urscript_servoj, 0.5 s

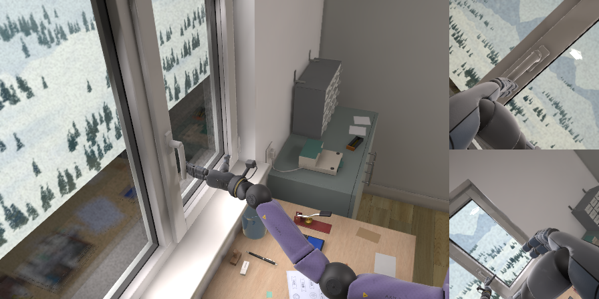R joints 91 40 -29 125 -108 71 -54, 402 -98 1464, 9 99 -7, 99 -10 -5, 83, tips 17 -11 104, 26 92 107, 7 92 107. L joints 75 40 -21 50 14 -28 111, 746 575 1300, 97 -23 0, -23 -97 0, 83, tips 17 11 104, 26 -121 94, 7 -121 94. Torso joints 380. Camera -132 911 1999, 75 -33 -58, -43 -90 -5
servoj([1.5929, 0.6956, -0.5019, 2.1762, -1.8800, 1.2326, -0.9452]) # right
rq_move(0) # right
set_thumb([0.017, -0.011, 0.104]) # right
set_index([0.026, 0.092, 0.107]) # right
set_middle([0.007, 0.092, 0.107]) # right
servoj([1.3077, 0.6974, -0.3752, 0.8725, 0.2456, -0.4930, 1.9361]) # left
rq_move(0) # left
set_thumb([0.017, 0.011, 0.104]) # left
set_index([0.026, -0.121, 0.094]) # left
set_middle([0.007, -0.121, 0.094]) # left
set_torso([0.380])

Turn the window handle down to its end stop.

servoj([1.5913, 0.6989, -0.4991, 2.1776, -1.8773, 1.2323, -0.9456]) # right
servoj([1.2774, 0.6766, -0.3414, 0.9259, 0.1583, -0.5350, 1.9883]) # left
set_index([0.026, -0.135, 0.076]) # left
set_middle([0.007, -0.135, 0.076]) # left
